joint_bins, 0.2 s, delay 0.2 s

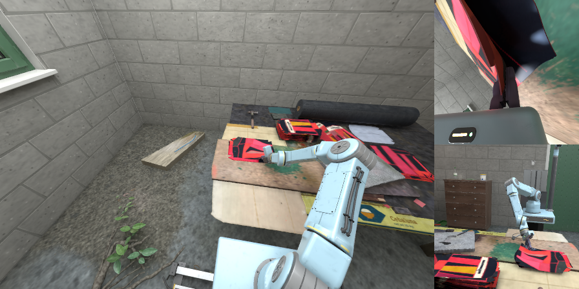R joints 32 69 35 95 -31 -10 -112, 707 -14 643, 60 37 -71, -59 -38 -71, 2. Torso joints 393. Base. Camera 21 197 1385, 71 11 -69, 15 -99 0

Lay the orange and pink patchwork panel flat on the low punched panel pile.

128 128 128 128 128 128 128 0 128 128 128 128
